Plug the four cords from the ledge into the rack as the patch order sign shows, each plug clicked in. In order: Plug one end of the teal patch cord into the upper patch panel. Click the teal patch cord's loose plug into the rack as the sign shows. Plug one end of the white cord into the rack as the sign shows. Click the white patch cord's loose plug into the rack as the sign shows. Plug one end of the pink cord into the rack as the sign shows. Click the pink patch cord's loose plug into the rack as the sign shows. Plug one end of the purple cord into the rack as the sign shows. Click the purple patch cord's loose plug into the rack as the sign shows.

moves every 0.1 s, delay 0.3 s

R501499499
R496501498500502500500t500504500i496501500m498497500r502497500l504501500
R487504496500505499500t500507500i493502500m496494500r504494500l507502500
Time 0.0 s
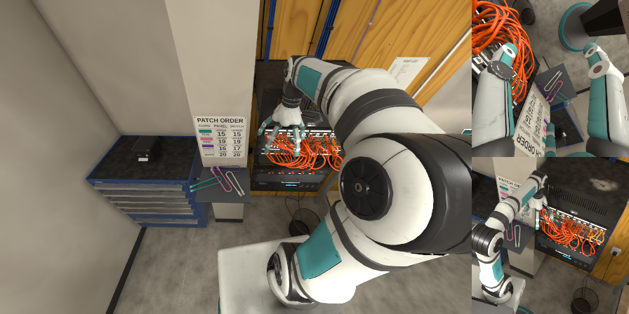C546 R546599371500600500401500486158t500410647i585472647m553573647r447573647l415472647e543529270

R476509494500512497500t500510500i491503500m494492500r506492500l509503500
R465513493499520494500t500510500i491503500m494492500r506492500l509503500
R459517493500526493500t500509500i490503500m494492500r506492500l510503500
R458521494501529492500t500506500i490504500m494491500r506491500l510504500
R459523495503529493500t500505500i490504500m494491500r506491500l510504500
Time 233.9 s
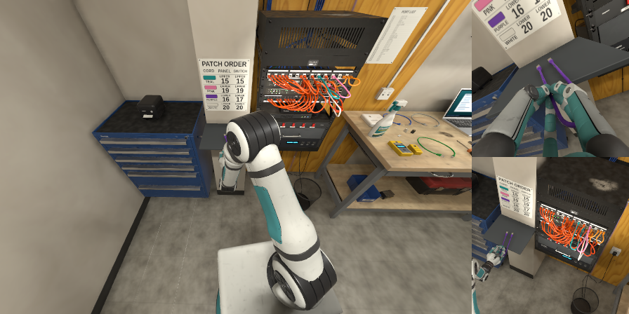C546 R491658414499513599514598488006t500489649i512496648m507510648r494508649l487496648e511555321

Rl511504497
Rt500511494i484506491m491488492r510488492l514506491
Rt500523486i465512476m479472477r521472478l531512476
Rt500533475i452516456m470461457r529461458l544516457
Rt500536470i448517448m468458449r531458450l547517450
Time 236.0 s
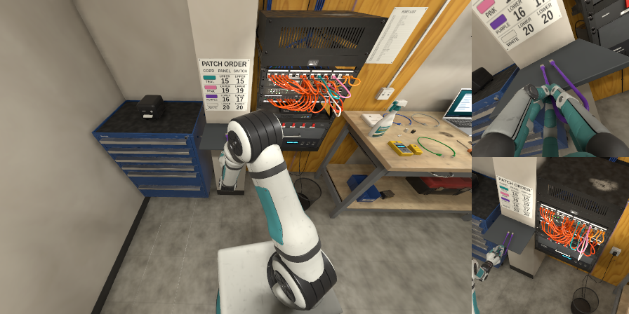C547 R491655414499513599515598487001t500490648i509497651m506506651r496506651l492496650e512553319

R506464493498500495500
R506464493499500494500
R506464493498501494500
R511467492496502492500
R518471490493502490500
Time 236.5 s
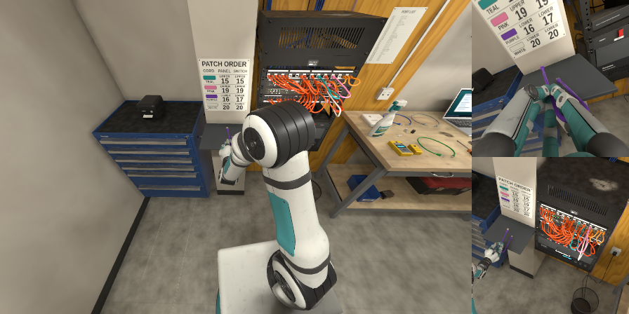C546 R494638410500516599523596485001t500490648i509497651m506506651r496506651l492496650e519542306

R532479487488503487500
R544486485483504484500
R548491484481502485500i449516449
R549492484482500488500
R549492485484498491500
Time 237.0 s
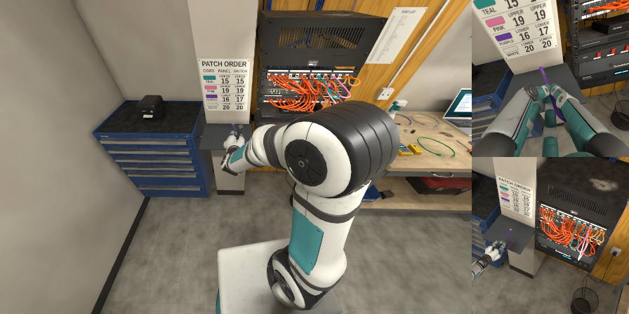C546 R505624405509529595541586470001t500490648i509497651m506506651r496506651l492496650e532532287

R548492487486496494500
R548491488490496499500
R550492488494496506500
R551493488496496511500
R550492489499497514500
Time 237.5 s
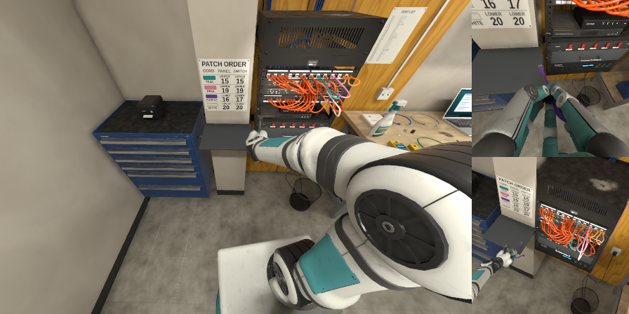C546 R531621397512554583555566449001t500490648i509497651m506506651r496506651l492496650e543529265

R548492491502498516500
R550492491506497513500
R553492491510496507500
R555491491514496502500
R555490491518497499500
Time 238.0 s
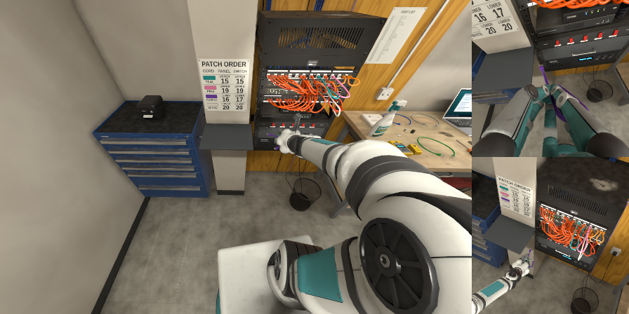C546 R557616391494556583542577451001t500490648i509497651m506506651r496506651l492496650e540530254

R555490492521500496500
R555490494524502493500
R555489495525504489500
R554489496526507487500
R543492496522508488500
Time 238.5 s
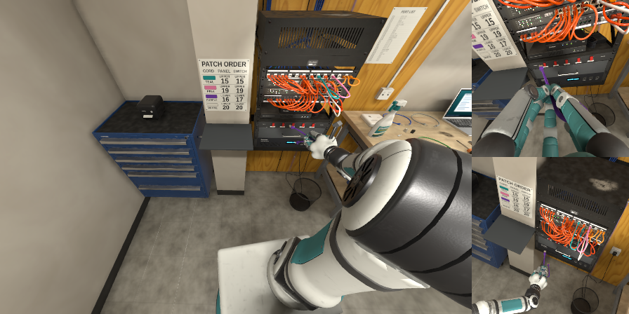C546 R586610387489528595544588480001t500490648i509497651m506506651r496506651l492496650e540529265

R530494498516507490500
R515496499509504493500
R504499500
hold
hold
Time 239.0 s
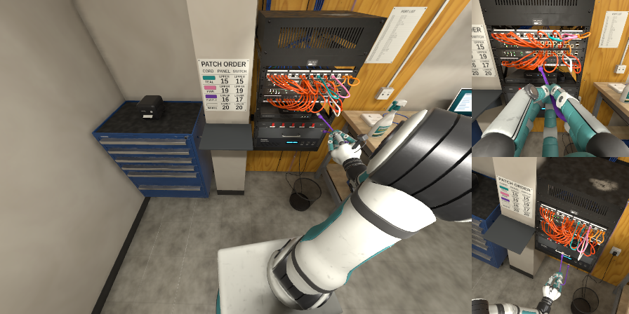C546 R609605385502491600561579506001t500490648i509497651m506506651r496506651l492496650e557532280

hold
hold
hold
R498500500
hold
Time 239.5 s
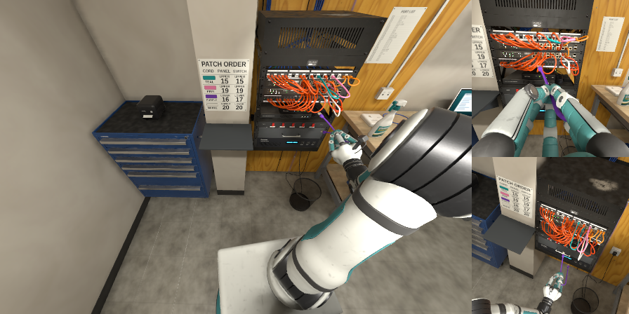C546 R610605385502490599562578506001t500490648i509497651m506506651r496506651l492496650e559532281

hold
hold
hold
hold
hold
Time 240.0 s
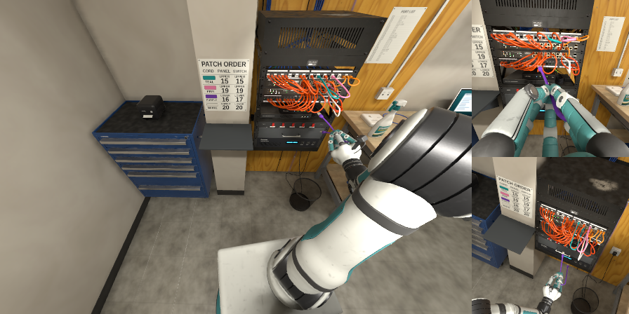C546 R609605385502490599562578506001t500490648i509497651m506506651r496506651l492496650e559532281

hold
hold
hold
hold
hold
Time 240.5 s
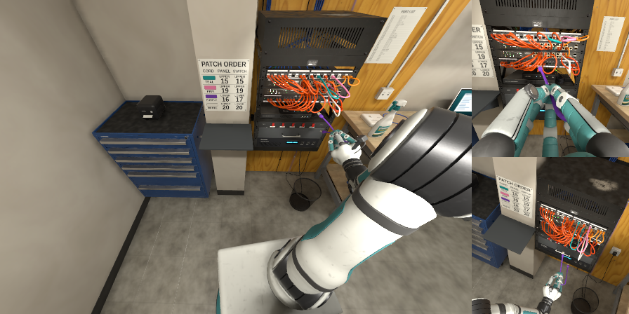C546 R609605385502490599562578506001t500490648i509497651m506506651r496506651l492496650e559532281

hold
R499500508498504499500
R499500518496509498500
R498500523495511498500
R498500524494512498500
R499500525495510498500
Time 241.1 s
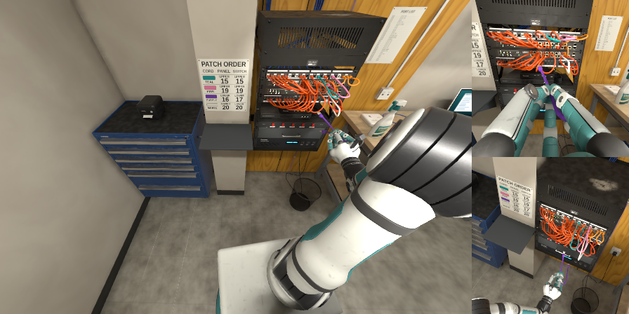C546 R609605388506492599563578502001t500490648i509497651m506506651r496506651l492496650e558532281

R499500525497506498500
R500500525498503499500
R501499525499502499500
R501499525
R501500524
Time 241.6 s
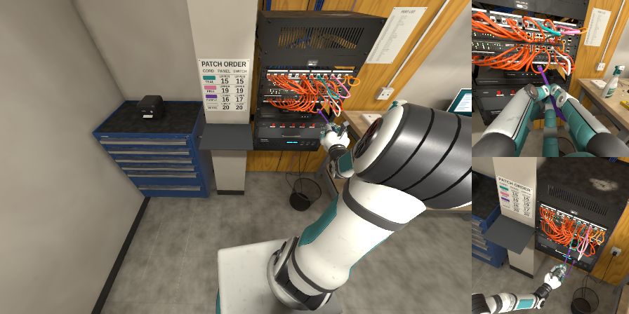C546 R609606401522499597565575486001t500490648i509497651m506506651r496506651l492496650e554532283

R502500524500499499500
R505500523
R507500522500498500500
R507501522500497500500
R507500520
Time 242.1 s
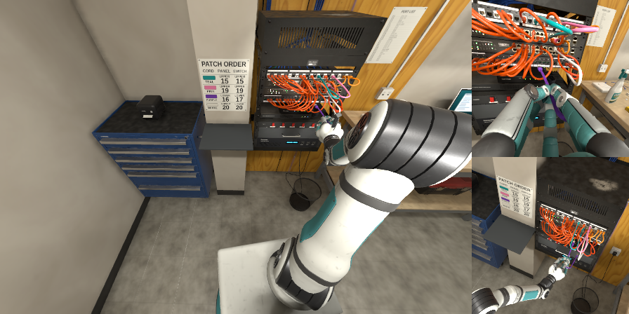C546 R610606415523500597566574485001t500490648i509497651m506506651r496506651l492496650e557534292

R505500517500498500500
R502499509
hold
R500498498
hold
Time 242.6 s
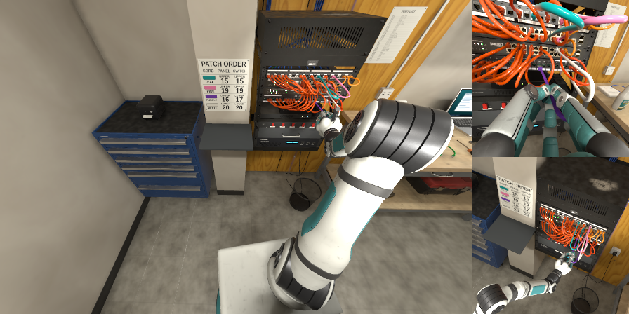C547 R613607426519500598566574487001t500490648i509497651m506506651r496506651l492496650e562538300

hold
hold
hold
R500498498
hold
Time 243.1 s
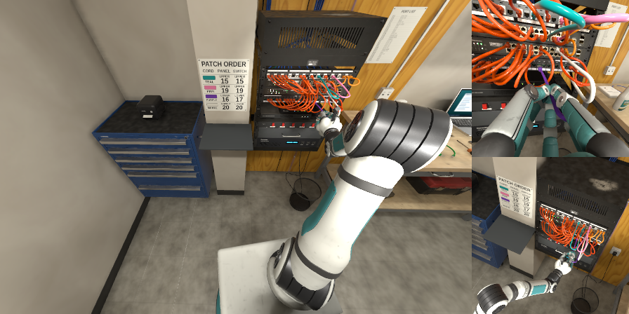C546 R614607427519500598566574487001t500490648i509497651m506506651r496506651l492496650e562538300

hold
hold
R501499501501499501500
R502499503502499502500
R502500503502499502500
R501500503
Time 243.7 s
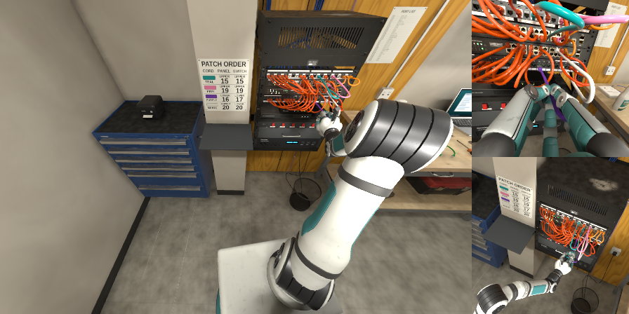C546 R614606426519500598566574487001t500490648i509497651m506506651r496506651l492496650e562538300

R501499501501499501500
hold
hold
hold
hold
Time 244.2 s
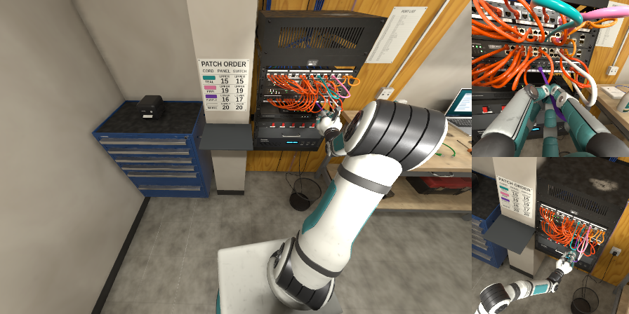C546 R614607428517498599564576490001t500490648i509497651m506506651r496506651l492496650e564540302

hold
hold
R499499499500500499500
R499499500500500498500
R500499500500500497500
R500499500499500497500
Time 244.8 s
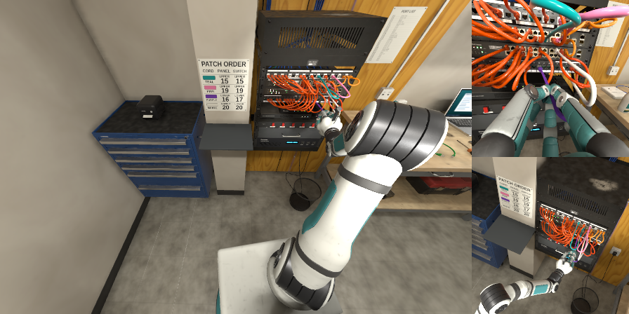C546 R614607428517498599564576490001t500490648i509497651m506506651r496506651l492496650e564540302

hold
hold
hold
hold
hold
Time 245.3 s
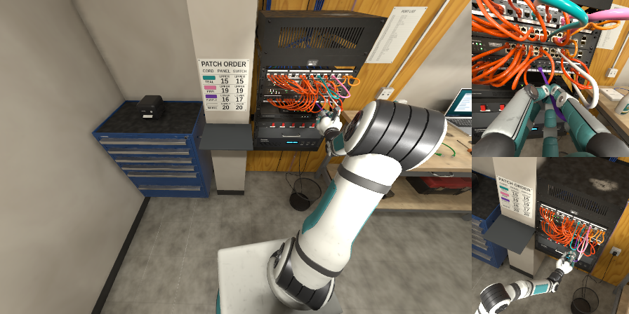C546 R614607429517499599567573489001t500490648i509497651m506506651r496506651l492496650e564540302

hold
hold
hold
hold
hold
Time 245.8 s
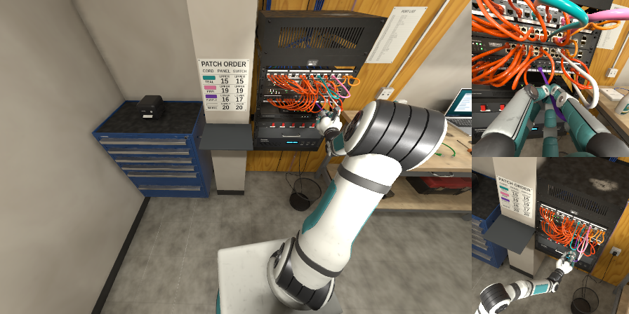C546 R614607429517499599567573489001t500490648i509497651m506506651r496506651l492496650e564540302

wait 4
R500498499
hold
hold
R500499499
hold
hold
hold
R500499498500500501500
hold
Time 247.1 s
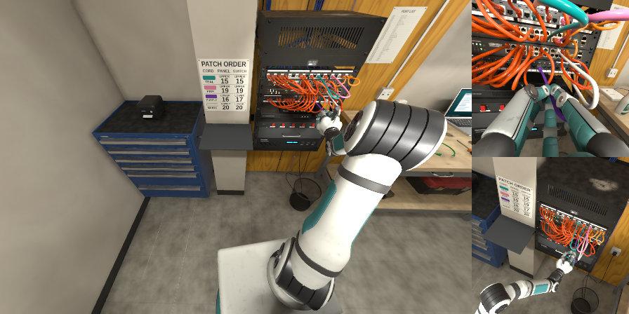C546 R614607429517499599567573490001t500490648i509497651m506506651r496506651l492496650e564540302

hold
hold
hold
hold
R500499499
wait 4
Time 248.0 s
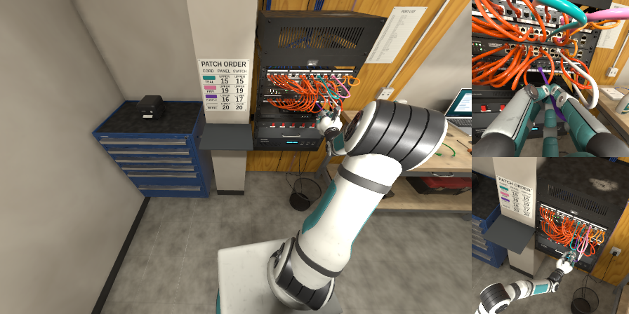C546 R614607429517499599566574489001t500490648i509497651m506506651r496506651l492496650e564540302

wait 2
R500499500
hold
R500499499501500499500
R499498499501501499500
R499499499500502500500
R497499499500502500500
R497499499500502500500
R497498499500502500500
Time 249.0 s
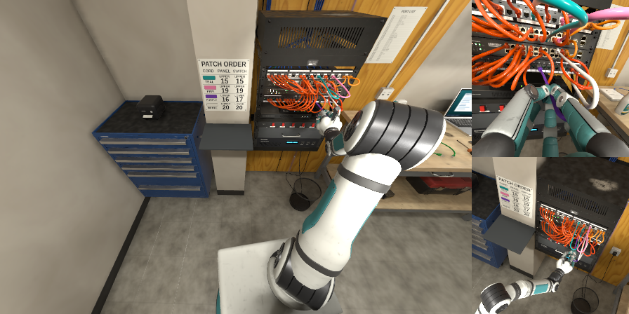C546 R614607429518498598567574489001t500490648i509497651m506506651r496506651l492496650e564540303

R498498499500502500500
R498499499500502500500
R498499500
hold
hold
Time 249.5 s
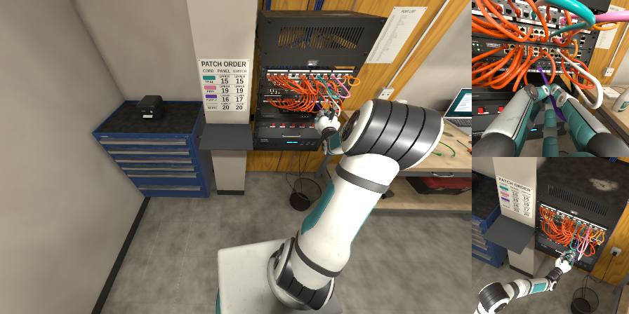C546 R613607430521499598566574487001t500490648i509497651m506506651r496506651l492496650e562539302

hold
hold
hold
hold
R499499500
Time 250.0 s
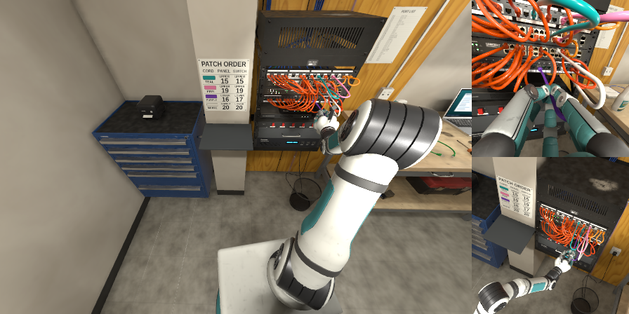C546 R613607430522499598566574486001t500490648i509497651m506506651r496506651l492496650e562539302

R498498501
R498498502
R498498502
R498499502
R499499502
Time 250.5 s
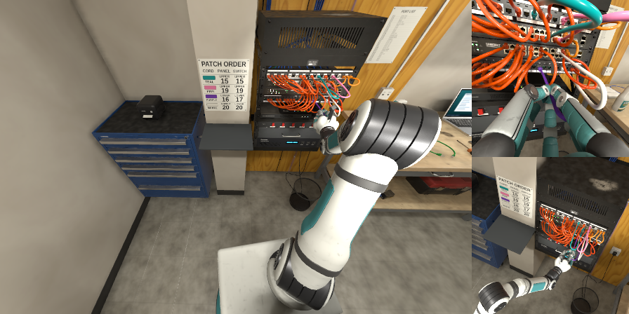C546 R612607430522499598566574486001t500490648i509497651m506506651r496506651l492496650e562539303

R500499501
R500499501
hold
hold
hold
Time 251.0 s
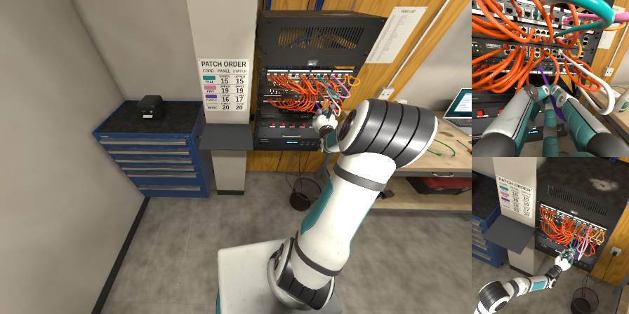C546 R612606432522499597566574486001t500490648i509497651m506506651r496506651l492496650e562540304

R500499499t500531475i453515456m471462456r528461457l542515459
R500499497t500514488i473508477m484479478r516478479l521508482
R500500493t500493497i501499493m501502493r498503495l496500494
R500500487t500485500i514495496m509513496r491512496l485496498
R501500479t500484501i516495496m510515497r489517496l483496498
R501499474t500490502r491513499
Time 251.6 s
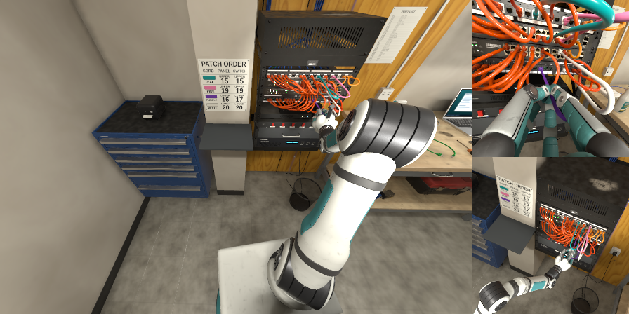C546 R612606432522499598566574486002t500490647i509498651m506507651r495506651l491496650e562540304

R501502475t500498500i506498500m504505500r496506500l495499500
R500503474m501501501r499501501
R500502470i499500501
R500501467l501500500
R501501467
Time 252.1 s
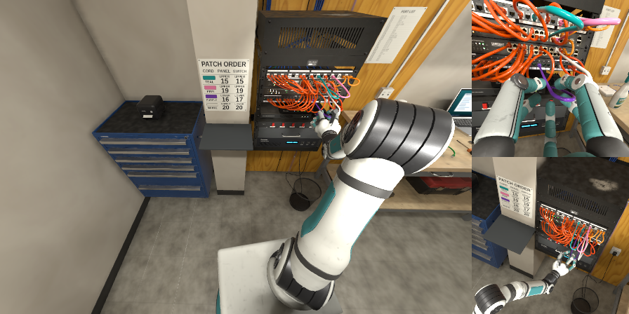C546 R612607423522499597566574486034t500474647i524492646m515520646r485520646l476492646e561537298

R501501469
R501502475
R500501482
R500500491
hold
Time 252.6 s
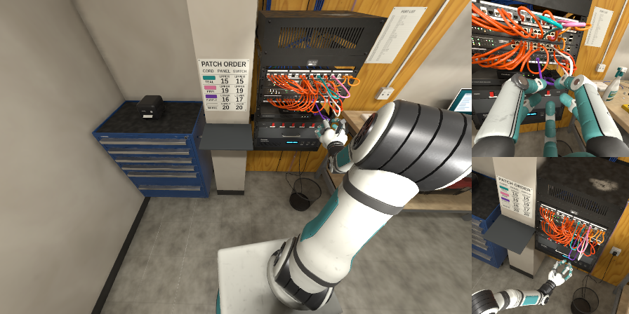C546 R612609406522499597566574486033t500475646i523492647m515520647r485520647l477492646e558534289

hold
hold
hold
hold
hold
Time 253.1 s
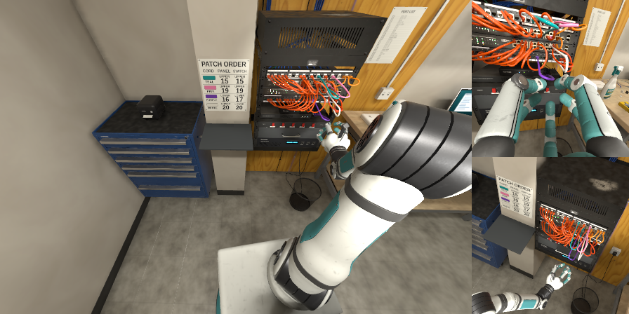C546 R612609401522499598566574486033t500475646i523492647m515520647r485520647l477492646e558533287

hold
hold
R508503502500495504500
R518507506501490508500
R528512509502485512500
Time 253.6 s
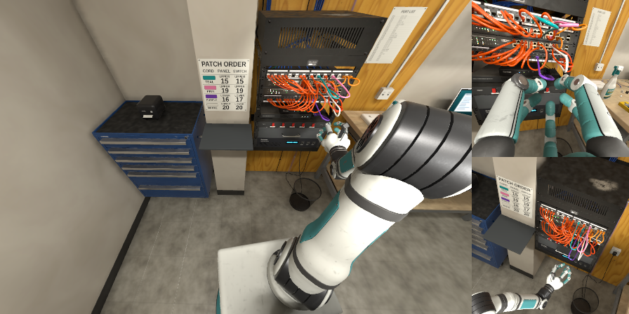C546 R612609401522499598566574486033t500475646i523492647m515520647r485520647l477492646e558533287

R533515512502481515500
R532514515501480516500
R525510518501482514500
R513502523501487510500
R502496528501491507500
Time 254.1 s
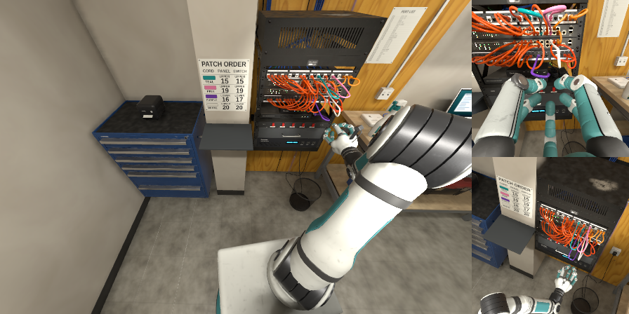C546 R622614406501498600554584501033t500475646i523492647m515520647r485520647l477492646e572539295

R494493528501495504500
R492495524500497503500
R490498521
R490500519
R490500517
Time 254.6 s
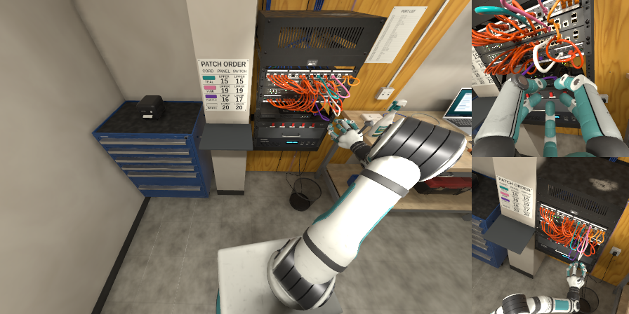C546 R628615419479495598537592512033t500475646i523492647m515520647r485520647l477492646e584551306

R491499514
R492499511
R494500509
R495500506
R496499504
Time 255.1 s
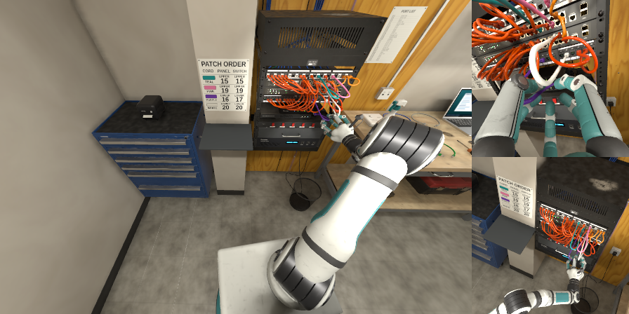C546 R623615429478495597535593513033t500475646i523492647m515520647r485520647l477492646e583553311

hold
hold
hold
Rt500503500i497501500m498497500r502497500l503501500
Rt500505500i495502500m497496500r503496500l504501500
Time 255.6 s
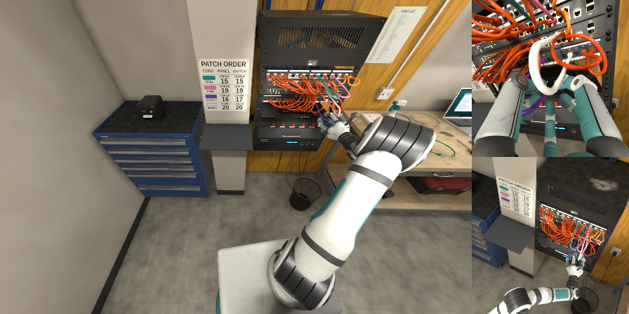C546 R621616433478495597535593513033t500475646i523492647m515520647r485520647l477492646e583554313

Ri495502500m497496500r503496500l504501500
Rt500505500i495502500m497496500r503496500l504501500
R499499499t500505500i495502500m497496500r503496500l504502500
Rt500505500i495502500m497496500r503496500l504502500
Rt500505500i494502500m497495500r503496500l505502500
Rt500505500i494502500m497495500r503495500l505501500
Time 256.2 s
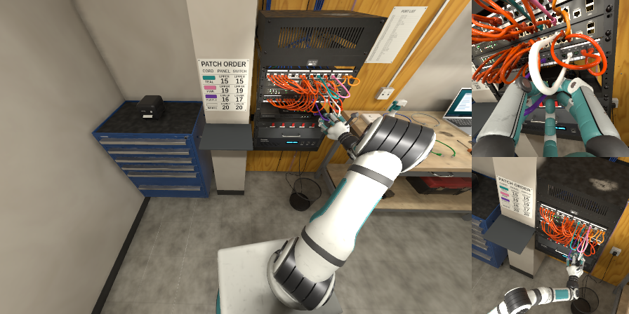C546 R621616433478495597535593513022t500482647i518494647m511515647r489515647l481494647e583554313

Rt500505500i494502500m496495500r504495500l505501500
Rt500505500i494502499m496495499r504495499l505501500
Rt500505499i492503501m496494499r504495499l505502499
Rt500506499i491503500m495493501r505493501l506502499
Rt500507499i490503498m495493500l507502500
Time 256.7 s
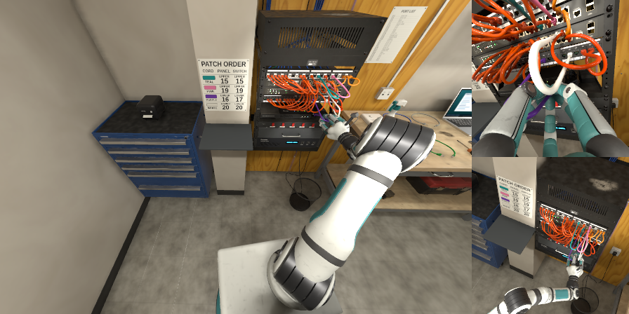C546 R621616433478495597535593513008t500488647i511497648m507510648r493510648l487496647e583554313

Rt500508498i490503496m494491498r506492498l508503501
Rt500511498r505494497l510503499
Rt500513493i484505492m490487492r510487492l514505492
Rt500525483i464511476m478470476r522470476l534511477
Rt500536471i451516457m469457456r531457456l550515458
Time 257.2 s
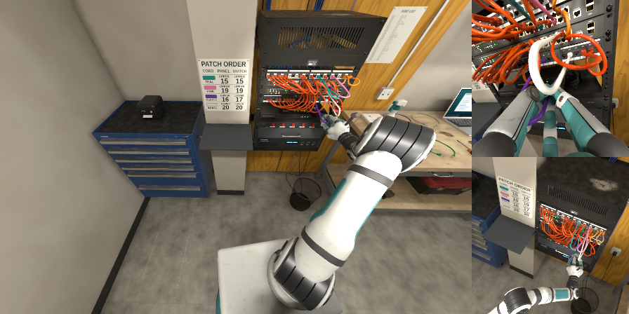C546 R621616433478495597535593513004t500490650i510497652m506508652r494508651l490497651e583554313

Rt500539467i447517449m467455449r533455449l553516451
hold
Rt500538468i446517448m466455448l552516450
hold
hold
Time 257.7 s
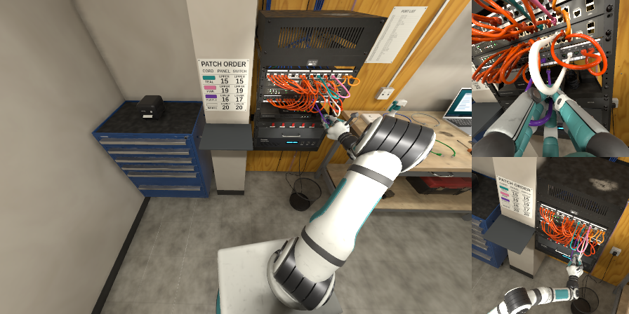C547 R621616433478495597535593513002t500491649i509497651m506507651r496508651l493498651e583554313

hold
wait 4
R498499493501504499500
R497500487500508499500
R495501480499511498500
R495501476499514498500
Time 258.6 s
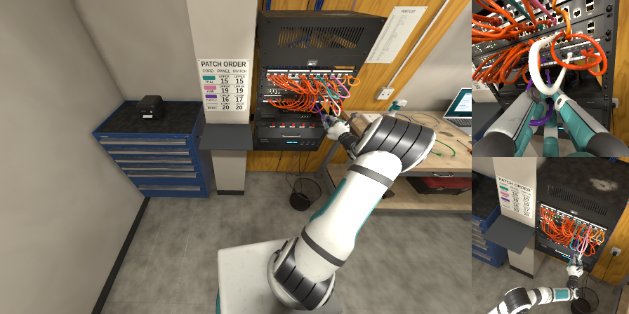C547 R621616433478495597535593512002t500491649i509498652m506507651r496508651l493498651e582554313

R494501475500515498500
R494498475500514497500
R495494476500512498500
R495489479501509499500
R496484486502505501500
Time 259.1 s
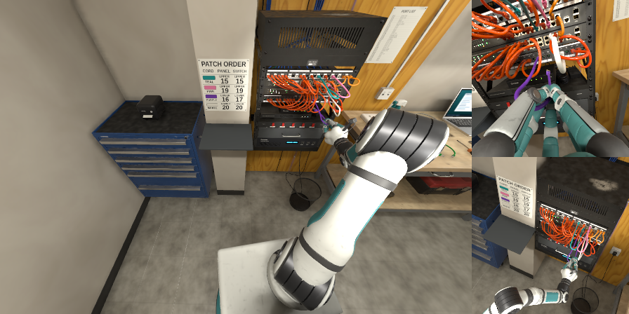C546 R620617424500496600540592504002t500491649i509498652m506507651r496508651l493498651e575546306

R498480492502502503500
R499478495501500505500
R500476496501499507500
R500475498502499509500
R500476499502499511500
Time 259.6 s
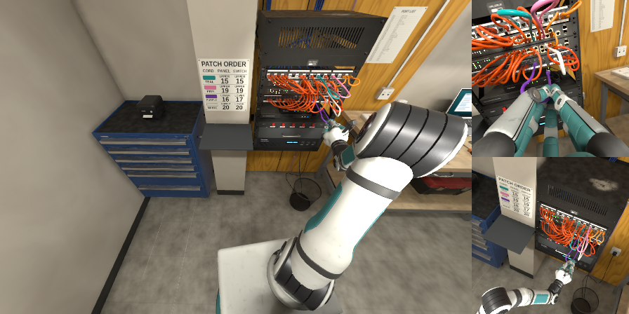C547 R618610415515495599540592499002t500491649i509498652m506507651r496508651l493498651e567539298

R500479499502499510500
R500483499502499508500
R500490498
R500495498501499502500
hold
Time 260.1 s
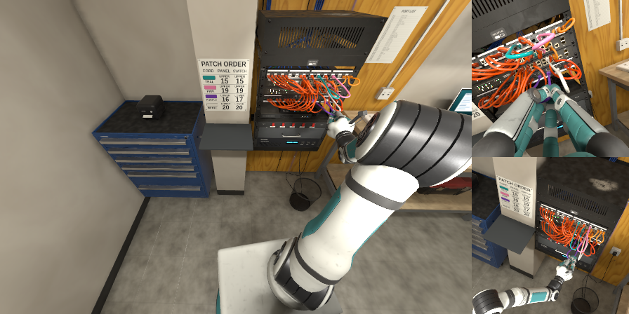C547 R618599415515496599525597500002t500491649i509498652m506507651r496508651l493498651e562535292

hold
R497498500502500494500
R495498504503501487500
R495498508502501486500
R496498511502501488500
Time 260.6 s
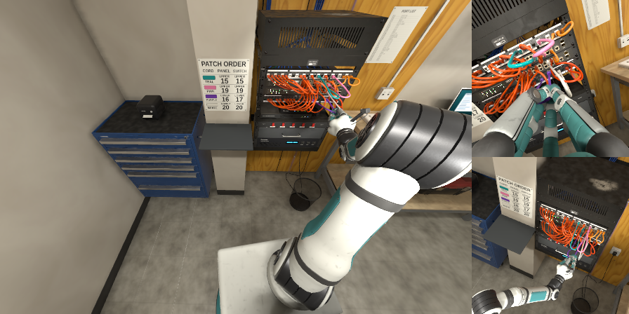C547 R618597416515496599521598501002t500491649i509498652m506507651r496508651l493498651e561535291

R497499512502501490500
R498500512501501492500
R499500511501501493500
R500499509501501494500
R499499505
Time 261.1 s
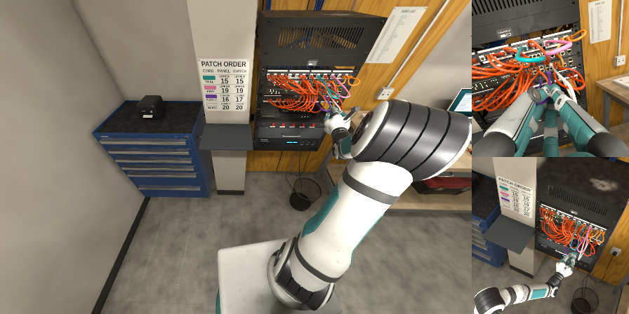C546 R616597421517489598542591503002t500491649i509498652m506507651r496508651l493498651e562537296

R499499501
hold
hold
R501499501
R502499503
